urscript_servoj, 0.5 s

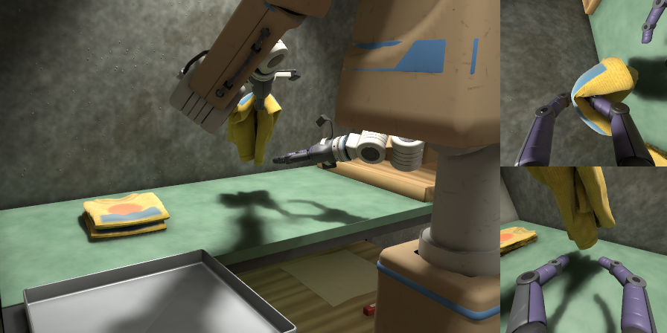R joints 26 13 -69 80 30 -22 121, 526 -29 924, 88 39 -27, 40 -91 0, 46, tips 0 -31 146, 0 31 147. L joints 46 11 -45 93 -29 -57 62, 581 25 1070, 77 -38 -51, -48 18 -86, 2, tips 0 6 147, 0 -12 147. Torso joints 591. Base. Camera -389 614 1175, 84 -49 -24, -51 -86 1
servoj([0.4473, 0.2272, -1.2096, 1.3962, 0.5177, -0.3875, 2.1186]) # right
rq_move(163) # right
set_thumb([0.000, -0.031, 0.146]) # right
set_index([0.000, 0.031, 0.147]) # right
servoj([0.8045, 0.1942, -0.7891, 1.6165, -0.4976, -0.9967, 1.0804]) # left
rq_move(252) # left
set_thumb([0.000, 0.006, 0.147]) # left
set_index([0.000, -0.012, 0.147]) # left
set_torso([0.591])
set_base([0.000, 0.000, 0.0000])

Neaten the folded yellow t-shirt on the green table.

servoj([0.4757, 0.0246, -1.1835, 1.1123, 0.6123, -0.2930, 2.1081]) # right
rq_move(162) # right
set_thumb([0.000, -0.032, 0.146]) # right
set_index([0.000, 0.030, 0.147]) # right
servoj([0.8042, 0.1947, -0.7891, 1.6174, -0.4976, -0.9960, 1.0801]) # left
rq_move(255) # left
set_thumb([0.000, -0.015, 0.135]) # left
set_index([0.000, 0.019, 0.131]) # left
